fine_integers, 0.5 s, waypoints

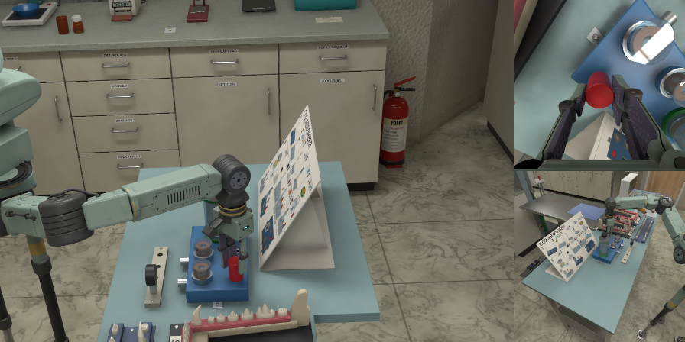R 746 181 88, 0 0 -100, -96 30 0, 34. Base. Camera 1444 -910 1090, -43 75 -50, 87 49 -3
74595,18058,8794,18638,-25275,-57,3422,0,0,0

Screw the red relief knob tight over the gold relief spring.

74631,17928,8798,18593,-25215,12,4941,2,1,-1
